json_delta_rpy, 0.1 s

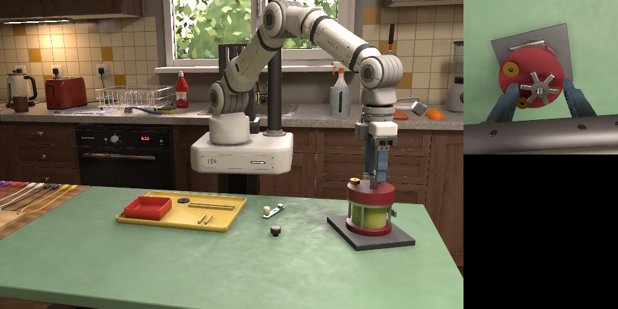R 581 424 154, 0 0 -100, 98 21 0, 60. Base. Camera 1568 271 438, -96 -17 -24, -17 99 -2

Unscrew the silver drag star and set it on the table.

{"arm": {"position": {"x": 0.4, "y": -0.2, "z": 0.4}, "rotation": {"roll": 0.0, "pitch": 0.0, "yaw": -1.5}, "grip": 0.18}}
